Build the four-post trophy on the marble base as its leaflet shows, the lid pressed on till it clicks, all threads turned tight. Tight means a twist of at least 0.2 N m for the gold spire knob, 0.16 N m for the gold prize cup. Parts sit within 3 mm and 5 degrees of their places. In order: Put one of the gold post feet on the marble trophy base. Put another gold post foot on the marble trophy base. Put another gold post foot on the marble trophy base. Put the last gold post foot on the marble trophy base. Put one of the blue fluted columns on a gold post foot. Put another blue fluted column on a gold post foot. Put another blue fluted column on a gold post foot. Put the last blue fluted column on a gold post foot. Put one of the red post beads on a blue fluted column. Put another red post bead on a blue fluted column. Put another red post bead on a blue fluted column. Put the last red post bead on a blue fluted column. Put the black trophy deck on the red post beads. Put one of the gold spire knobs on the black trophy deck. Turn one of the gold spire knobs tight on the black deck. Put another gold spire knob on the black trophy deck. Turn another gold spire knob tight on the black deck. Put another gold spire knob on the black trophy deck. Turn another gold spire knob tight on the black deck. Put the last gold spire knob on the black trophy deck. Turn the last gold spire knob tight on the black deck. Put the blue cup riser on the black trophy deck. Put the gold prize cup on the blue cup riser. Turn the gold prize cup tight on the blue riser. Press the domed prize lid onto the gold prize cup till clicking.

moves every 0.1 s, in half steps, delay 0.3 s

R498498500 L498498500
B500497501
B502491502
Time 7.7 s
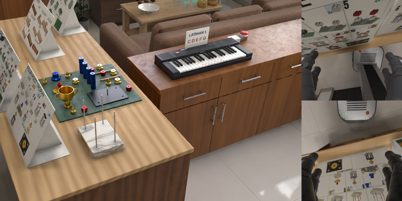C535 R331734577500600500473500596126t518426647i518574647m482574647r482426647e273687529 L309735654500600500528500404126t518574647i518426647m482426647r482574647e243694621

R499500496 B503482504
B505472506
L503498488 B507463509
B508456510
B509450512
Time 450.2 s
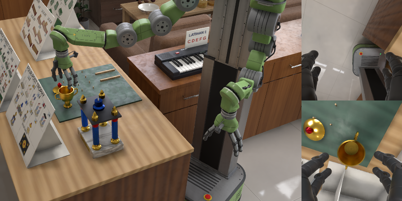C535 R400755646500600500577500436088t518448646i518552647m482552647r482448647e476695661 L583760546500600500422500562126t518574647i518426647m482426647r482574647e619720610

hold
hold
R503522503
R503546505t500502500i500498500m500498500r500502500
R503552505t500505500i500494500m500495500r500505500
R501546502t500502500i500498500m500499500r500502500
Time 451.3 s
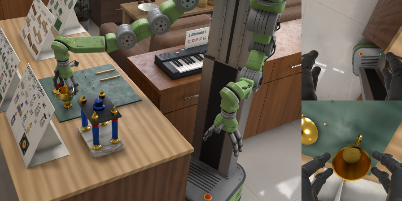C535 R400769647500600500577500436079t518452646i518547647m482548647r482453647e476698662 L583760546500600500422500562126t518574647i518426647m482426647r482574647e619720610

Rt500503500i500497500m500498500r500503500
Rt500509500i500491500m500492500r500508500
Rt500507500i500494500m500494500r500506500
Rt500503500i500494500m500495500r500505500
Rt500501500i500498500m500499500r500501500
Rt500504500i500495500m500495500r500505500
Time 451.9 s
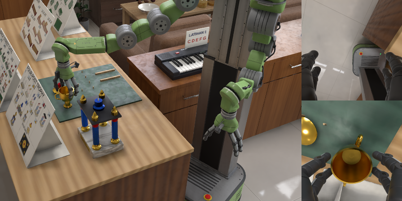C535 R401770647500600500577500436073t518456646i518545647m482545647r482455647e476698662 L583760546500600500422500562126t518574647i518426647m482426647r482574647e619720610

hold
Rt501500500i500499500m500499500r500501500
Rt500505500i500491499m500492499r500508499
Rt500511499i500483498m500484498r500516498
Rt500515498i500478496m500479496r500522496
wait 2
Rt500513498i500481497m500483497r500520497
Rt500512498i500482497m500484498r500518497
Rt500511498i500483497
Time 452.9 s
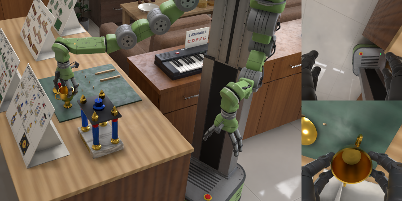C535 R401770647500600500577500436062t519461646i518539646m482539647r482460646e476698662 L583760546500600500422500562126t518574647i518426647m482426647r482574647e619720610

Rm500485498r500517497
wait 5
R504474501
R504452499500498500500
R509434490500488500500
R518424477500478500500
R528416461500472500500
R537414449500470498500
R540414444500468498500
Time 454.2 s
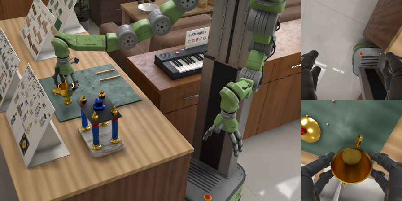C535 R401759645500600500581500441062t519461646i518539646m482539647r482460646e478698661 L583760546500600500422500562126t518574647i518426647m482426647r482574647e619720610

R542414442500466498500
R544416443500464498500
R545418441500464498500
R547420439500462498500i501484498m501485498r501517498
R548424437500460498500
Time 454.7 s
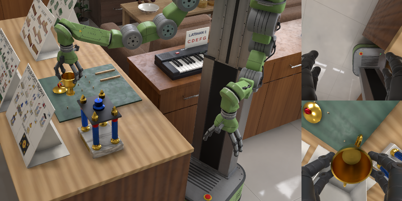C535 R411737631499600500595501467062t519461646i518539646m482539646r482460646e483692654 L583760545500600500422500562126t518574647i518426647m482426647r482574647e619720610

R552428434500458498500
R555432431500454500500
R560438430500452500500i501483498m501485498r501517498
R562444428500450498500t499510499i501483498m501485498r501517498
R564454427500448498500i501483498m501485498r501517498e533436471 Le499502498
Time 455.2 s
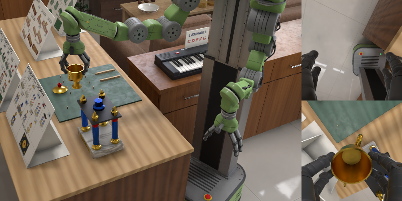C535 R424716614499600500600501504062t519461646i518539646m482539647r482460647e490679646 L583760545500600500422500562126t518574647i518426647m482426647r482574647e619720610

R567464425500446500500i501483498m501485498r501517498
R571476424500446500500t500511498i501483497m501485498r501517497
R568492428500448500500t500512498i501482497m501484498r501518497e527500465
R549510448498462500500i501482497m501484498r501519497
R530526470499476498500i501482497m501484497r501518497
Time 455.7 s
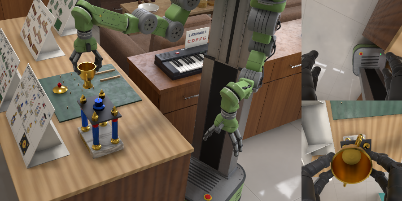C535 R441704593499600500586501552063t518461647i518539647m482539647r482460647e499666638 L583760545500600500422500562126t518574647i518426647m482426647r482574647e619721610

R515520489i501482497m501484497r501518497
R504508499500498500500t500511498i501483497m501484497r501517497
Ri501483497m501485498r501517497
Ri501483497m501485498r501517497
Ri501483497m501485498r501517498
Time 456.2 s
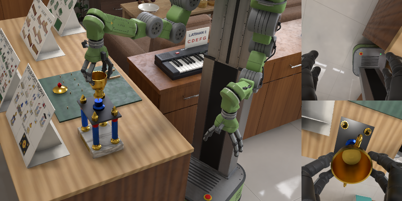C535 R450708583500600500569500572062t518461646i518539647m482539646r482460646e503669634 L584760545500600500422500562126t518574647i518426647m482426647r482574647e619721610

Ri501483497m501485498r501517498
R501498502i502483497m502485498r502516498
Ri502483497m502485498r502517498
R501498504i502483497m502485498r502517498
Ri502483497m502485498r502517498
Ri502483497m502485498r502517497
Ri502483497m502485498r502517497
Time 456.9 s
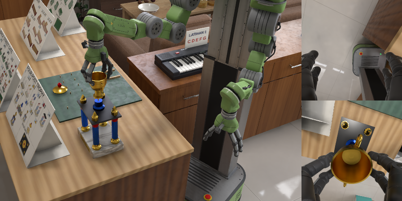C535 R450708583500600500570500572062t519461646i518539647m482539646r482460647e502670634 L584760545500600500422500562126t518574647i518426647m482426647r482574647e619721610

R501500502500498500500i502483497m502485498r502517497
R501500502500494500500i502483497m502485498r502517498
R501502502i502483497m502485498r502517498
R501504502500498500500i502483497m502485498r502517498
R501506502i502483497m502485498r502517498
R501508502i502483497m502485498r502517498
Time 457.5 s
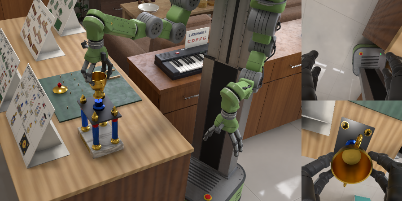C535 R450708583500600500568500574062t519461646i518539647m482539646r482460646e502670635 L584760545500600500422500562126t518574647i518426647m482426647r482574647e619721610

R501508502i502483497m502485498r502517497
R501508502i502483497m502485498r502517497
R501508502i502483497m502485498r502517497
R503510503i502483497m502485498r502517498
R504510501i502483497m502485498r502517498
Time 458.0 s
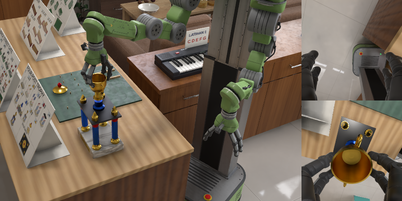C535 R450711583500600500567500574062t519461646i518539646m482539646r482460646e502672635 L584760545500600500422500562126t518574647i518426647m482426647r482574647e619721610

R502508500i502483497m502485498r502517498
R501506502i502483497m502485498r502517498
Ri502482497m502484498r502518497
Ri502483497m502485498r502518497
Rt499512498i502483497m502484498r502518497
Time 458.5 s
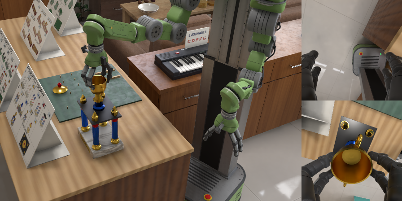C535 R450713583500600500567500574062t519461646i518539646m482539646r482460647e503674635 L584760545500600500422500562126t518574647i518426647m482426647r482574647e619721610

Ri502482497m502484498r502518497
R501504502500526500500i502482497m502484497r502518497
R502504500500572500500i502482498m502484498r502518498e499510498
R502504500500602500500i502482498m502484498r502518498e499506498
R502504500500612500500i502482497m502484498r502518497e499504498
R502504500500616500500i502482497m502484498r502517497e500502500
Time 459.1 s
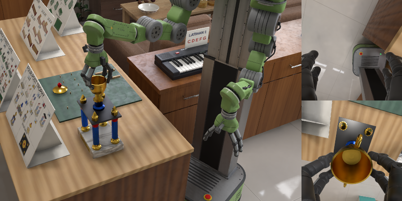C535 R450713583500600500584500555062t518461646i518539646m482539646r482460646e502674635 L584760545500600500422500562126t518574647i518426647m482426647r482574647e619721610

R502502500500616500500i502482497m502484498r502517497e500502500
R502502500500614500500i502483497m502484498r502517497e500504500
R501502502500614500500i502483497m502484498r502517497e498504500
R501502502500614500500i502483497m502484498r502517497e499502498
R502502500500614500500i502482498m502484498r502517498e499502498
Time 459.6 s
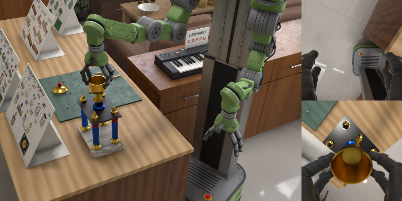C535 R450713583500600500588500452062t518461646i518539646m482539646r482460646e502674634 L584760545500600500422500562126t518574647i518426647m482426647r482574647e619721610

R501502502500616500500i502482498m502484498r502517498e499502498
R501502502500616500500i502482498m502484498r502518498e499500498
R501502502500614500500i502482497m502484498r502518498e499500498
R501502502500614500500i502482497m502484498r502518498e499502498
R501502502500614500500i502482497m502484498r502518497e499502498
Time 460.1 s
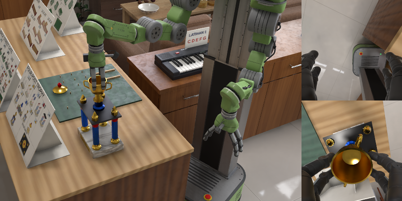C535 R450713583500600500499500400063t518461646i518539646m482539646r482460646e502675634 L584760545500600500422500562126t518574647i518426647m482426647r482574647e619721610

R501502502500614500500i502482497m502484498r502518497e499500498
R501502502500616500500i502482497m502484498r502517497e498502500
R501502502500616500500i502482497m502484498r502517497
R501502502500614500500i502482497m502484498r502517498e495516497
R501502502500614500500t500511499i502483497m502484498r502517498
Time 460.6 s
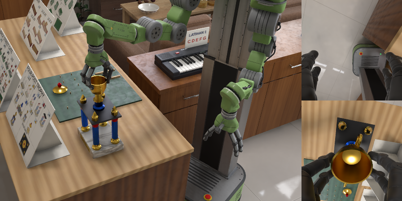C535 R450713583500600500411500454062t518461646i518539646m482539646r482460646e502675634 L584760545500600500422500562126t518574647i518426647m482426647r482574647e619721610

R501502502500590500500i502483497m502484498r502517498
R501502502500544500500i502483497m502484498r502517498
Ri502483498m502484498r502517498
Ri502483498m502484498r502517498
Ri502483498m502484498r502517498
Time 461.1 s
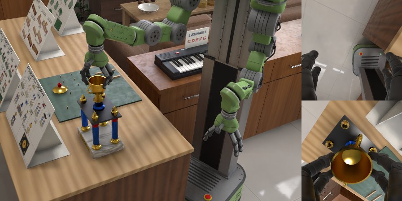C535 R450713583500600500406500535063t518461646i518539646m482539646r482460646e501678633 L584760545500600500422500562126t518574647i518426647m482426647r482574647e619721610

R501498502i502482497m502484498r502517497
Ri502482497m502484498r502517497
Ri502482497m502484498r502517497
Ri502483497m502484498r502517498
Rt500507499i501489499m501490499r501510499
Rt500501500i500498500m500498500r500502500
Rt500499500i500501500m500501500r500499500
Rt500499500i500501500m500501500r500499500
Rt500498500i500502500m500502500r500498500
Rt500497500i500502500m500502500r500498500
Rt500492500i500508500m500508500r500492500
Rr500493500
Rr500495500
Ri500502500m500502500
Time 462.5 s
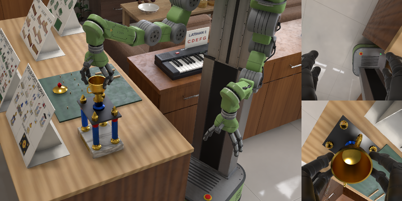C535 R450713583500600500406500535069t518457646i518542646m482542647r482457647e501678633 L584760545500600500422500562126t518574647i518426647m482426647r482574647e619721610

R502494500500492500500
R502484500500468500500
R501476502498440500500
R501474502498412500500
R501478502500392500500
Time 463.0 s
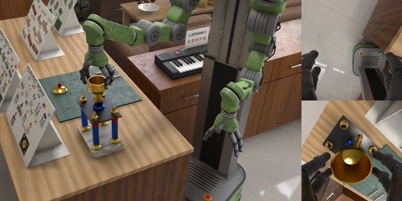C535 R450712583500600500404500530082t518451646i518549647m482549647r482451647e501676633 L584760545500600500422500562126t518574647i518426647m482426647r482574647e619721610

R504488501502384500500
R504494501500384500500
R502498500500386500500e500490500
R501500502500386500500e497500497
R501500502500384500500e497502497
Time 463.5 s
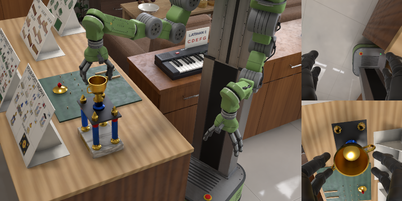C535 R450708583500600500419500441082t518451646i518549647m482549647r482451647e502668635 L584760545500600500422500562126t518574647i518426647m482426647r482574647e619721610

R501498502500384500500e497500497
R501498502500384500500e499500498
R501498502500384500500e499498498
R501498502500386500500e499500498
R501498502500384500500e499500498
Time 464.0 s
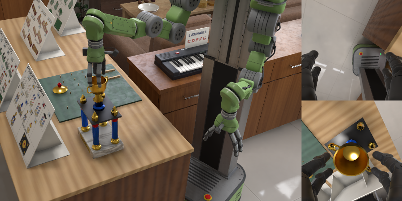C535 R450708583500600500516500401082t518451646i518549647m482549647r482451647e502668635 L584760545500600500422500562126t518574647i518426647m482426647r482574647e619721610

R503500503500384500500e500502498
R503500503500384500500e500502498
R501498502500384502500e500500498
R502498500500384502500e499500498
R502498500500384500500e499502498
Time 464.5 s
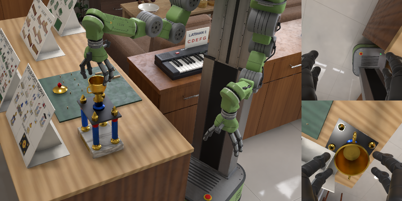C535 R450708583500600500595500470082t518451646i518549647m482549647r482451647e502668635 L584760545500600500422500562126t518574647i518426647m482426647r482574647e619721610

R501498502500384500500e499500498
R501498502500386500500e498500500
R501500502500386500500e499502498
R501498502500384500500e498502500
R501500502500384500500e500502500
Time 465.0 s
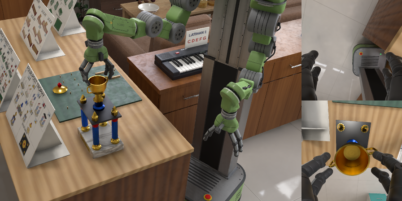C535 R450708583500600500569500572082t518451646i518549647m482549647r482451647e502668635 L584760545500600500422500562126t518574647i518426647m482426647r482574647e619721610

R501504502500384500500e500504500
R502510500500388500500
R502514500498402500500e500508500
R501516502498420500500t500502500i500498500m500498500r500502500e500514502
R501520502500444500500t500507500i500491500m500492500r500509500
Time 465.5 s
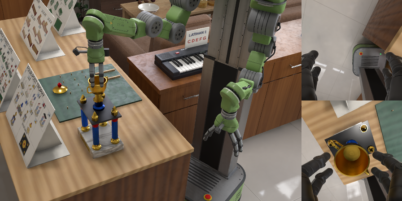C535 R450709583500600500467500594082t518451646i518549647m482549647r482451647e502668635 L584760545500600500422500562126t518574647i518426647m482426647r482574647e619721610

R501516502500468500500t500505500i500496500m500496500r500504500
R501510502500486502500t500508500i500495500m500495500r500505500
Rt500502500i500495500m500495500r500505500
Rt500504500
Rt500501500i500499500m500499500r500502500
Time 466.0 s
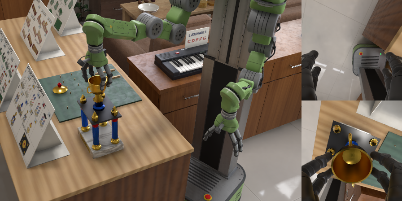C535 R450713583500600500422500562071t518456646i518544647m482544647r482457647e503671635 L584760545500600500422500562126t518574647i518426647m482426647r482574647e619721610

Rt500507499i500491499m500491499r500509499
Rt500512499i500483498m500482498r500518498
Rt500515498i500479496m500478496r500522496
hold
Rt500513498
Rt500512498i500482497m500481497r500519497
Ri500483497m500482497r500518497
Rt500511498
R501498502500518500500i500484498m500483498
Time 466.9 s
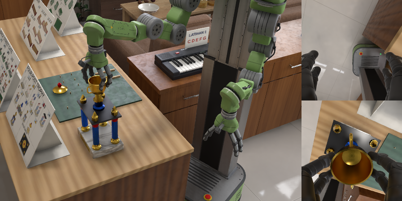C535 R450714583500600500421500562062t519461646i518539646m482540646r482460646e503671635 L584760545500600500422500562126t518574647i518426647m482426647r482574647e619721610

R501498502500562500500
R501498502500598500500
R501498502500610500500
R502498500500612500500e497506497
R504498501500612500500e499496498
R504498501500610500500e499498498
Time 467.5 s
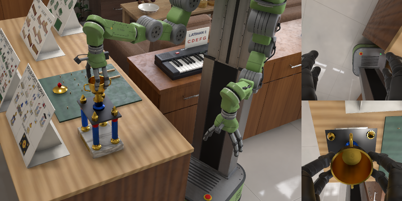C535 R450714583500600500473500596062t519461646i518539646m482540647r482460646e502675635 L584760545500600500422500562126t518574647i518426647m482426647r482574647e619721610

R502498500500610500500e499502498
R502498500500612500500t499510499r500517498e499502498
R504498501500612502500e500498500
R502498500500612502500
R502498500500612500500e499502498
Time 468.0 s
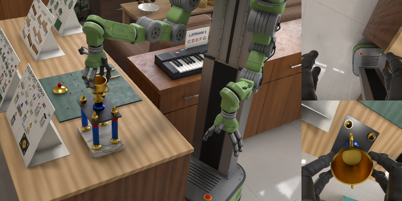C535 R450714583500600500571500570062t519461646i518539647m482540647r482460646e502675634 L583760545500600500422500562126t518574647i518426647m482426647r482574647e619721610

R502498500500612500500e500496500
R502498500500612500500e500496500
R502498500500610502500e498500500
R502498499500610502500e499500498
R502498500500612500500e499500498
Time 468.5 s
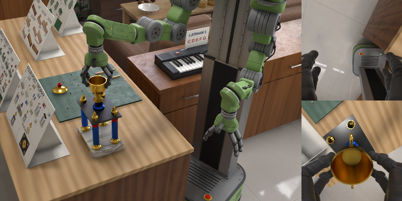C535 R450714583500600501596500471062t519461646i518539647m482540647r482460647e502675634 L584760545500600500422500562126t518574647i518426647m482426647r482574647e619721610

R500498500500612500500t500512498i501483497m501482497r501519497e497502497
R500498500500612500500e499502498
R500498500500612502500e498498500
R500498500500612500500e500498500
R500498502500612500500e498500500
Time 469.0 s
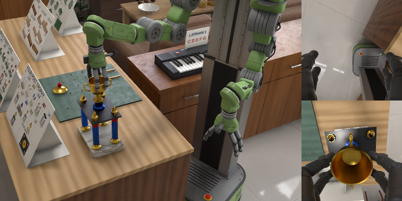C535 R450714583500600500521500402062t519461647i518539646m482540647r482460647e502675634 L584760545500600500422500562126t518574647i518426647m482426647r482574647e619721610

R500498502500612500500e498500500
R501498502500612502500e500500500
R501498502500610502500e500500500
R501498502500610500500
R501498502500612500500t499511498i501484497m501483497r501518497
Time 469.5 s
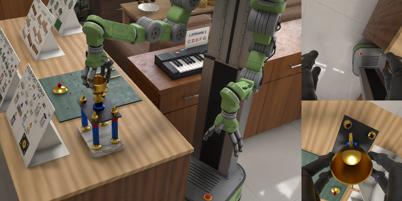C535 R450714583500600500424500435062t519461646i518539646m482540647r482460647e502675634 L584760545500600500422500562126t518574647i518426647m482426647r482574647e619721610

R501498502500612500500
R501498502500594500500
R501498502500550500500
Rt500512498i501483497m501482497r501519496
hold
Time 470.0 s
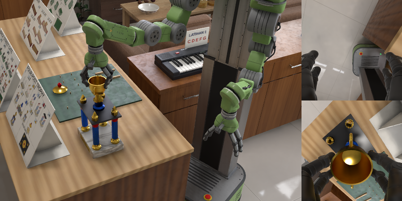C535 R450714583500600500404500529062t519461646i518539646m482540646r482460647e501679633 L583760545500600500422500562126t518574647i518426647m482426647r482574647e619721610

hold
Rt499507499i501489499m501489499r501512499
Rt500501500i500498500m500498500r500502500
Rt500499500i500501500m500501500r500499500
Rt500499500i500501500m500501500r500499500
Rt500498500i500502500m500502500r500498500
Rt500497500i500502500m500502500r500498500
Rt500492500i500508500m500508500r500493500
Ri500508500m500507500r500493500
Rm500505500r500495500
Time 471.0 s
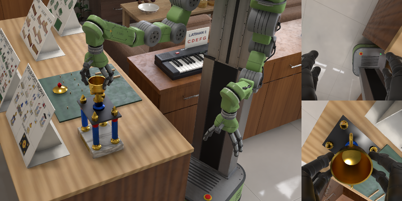C535 R450714583500600500406500535068t519458646i518541646m482543647r482457647e501679633 L584760545500600500422500562126t518574647i518426647m482426647r482574647e619721610

Rr500499500
R502494500500492500500i500501500
R502482500500470500500t499500500
R501472502500442502500
R501470502500412502500e503458503 Le499502498
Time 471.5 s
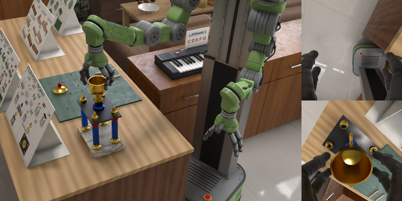C535 R450714583501600500405500533082t519451646i518549646m482549647r482451647e501678633 L584760545500600500422500562126t518574647i518426647m482426647r482574647e619721610

R503478503500394500500
R501488502500388498500
R501496502500388500500
R502498500500388500500e500496500
R502500500500386500500e497506495
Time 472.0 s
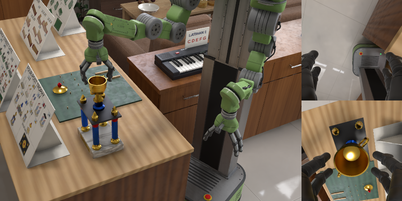C535 R450708583500600500412500452082t518451646i518549646m482549647r482451647e502669634 L584760545500600500422500562126t518574647i518426647m482426647r482574647e619721610

R501498502500386500500e497504497
R501498502500388500500
R501498502500388500500e499498498
R501498502500386500500e497502497
R501498502500386500500e499500498
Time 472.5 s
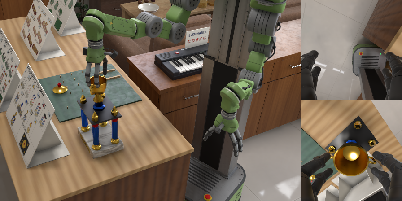C535 R450708583500600500501500400082t518451646i518549646m482549647r482451647e502668635 L583760545500600500422500562126t518574647i518426647m482426647r482574647e619721610

R501498502500388500500e499500498
R501500502500388500500e499500498
R501500502500386500500e499502498
R503498503500386500500e499502498
R503498503500388500500e500500498
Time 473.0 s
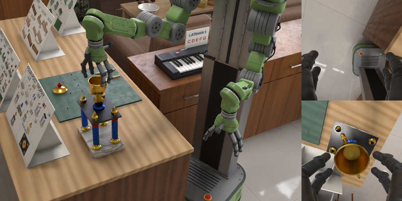C535 R450708583500600500589500454082t518451646i518549646m482549647r482451647e502668635 L584760545500600500422500562126t518574647i518426647m482426647r482574647e619722610

R502498500500386502500e500502498
R502498500500386502500e499502498
R501498502500388500500e499500498
R501498502500388500500e498498500
R501500502500386500500e499502498
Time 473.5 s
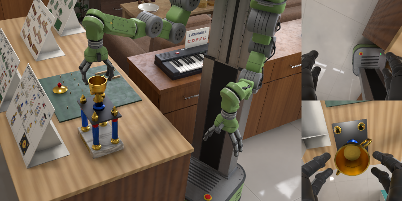C535 R450708583500600500582500557082t518451646i518549646m482549647r482451647e502669634 L584760545500600500422500562126t518574647i518426647m482426647r482574647e619722610

R501498502500386500500e499502498
R501498502500386500500e498498500
R501500502500388500500e500500500
R502504500500388500500e500504500
R502510500500392500500
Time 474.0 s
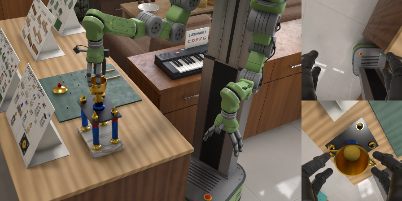C535 R450708583500600500488500599082t518451646i518549646m482549647r482451647e502668635 L584760545500600500422500562126t518574647i518426647m482426647r482574647e619722610

R501514502500404500500e501502502
R501516502498422500500t500501500i500498500m500498500r500501500e500510502
R501520502498446500500t500506500i500491500m500492500r500508500
R501518502500468500500t500504500i500496500m500496500r500503500
R501510502500486500500t500508500i500495500m500495500r500505500
